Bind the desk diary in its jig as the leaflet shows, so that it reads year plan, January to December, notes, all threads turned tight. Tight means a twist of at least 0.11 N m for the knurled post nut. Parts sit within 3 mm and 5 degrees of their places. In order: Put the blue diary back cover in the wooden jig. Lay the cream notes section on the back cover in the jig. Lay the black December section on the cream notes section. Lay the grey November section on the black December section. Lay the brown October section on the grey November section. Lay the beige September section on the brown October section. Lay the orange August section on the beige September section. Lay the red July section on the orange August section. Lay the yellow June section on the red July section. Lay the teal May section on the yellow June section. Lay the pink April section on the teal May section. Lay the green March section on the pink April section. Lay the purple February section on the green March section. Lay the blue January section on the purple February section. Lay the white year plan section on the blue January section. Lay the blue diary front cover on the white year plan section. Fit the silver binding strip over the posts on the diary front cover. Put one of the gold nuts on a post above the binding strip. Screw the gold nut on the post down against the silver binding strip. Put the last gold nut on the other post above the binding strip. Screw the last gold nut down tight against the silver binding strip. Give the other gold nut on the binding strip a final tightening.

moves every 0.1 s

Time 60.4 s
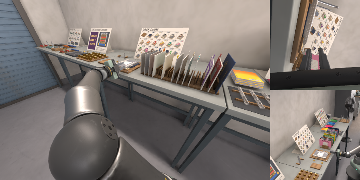C534 R483549400557500582466409524016e481539268 E491534

R526497482484501477500
R527496482484500477500
R526496482483500476500
R526496482483501476500
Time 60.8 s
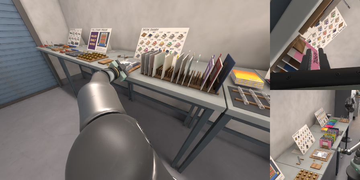C534 R494547392557500582437436544016e495531262 E491534

R526496482483501477500e540486492
R526496482484501477500e546486495
R522497485486500480500e542489498
R519498489488500483500e519496490
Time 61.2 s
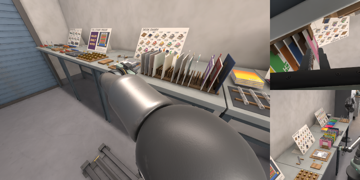C534 R504546385557500582422469555016e514525259 E491534

R517498489490501484500e497501479
R515497489491501487500e490503477
R513497491493500490500e492503481
R507498494496500494500e495502488
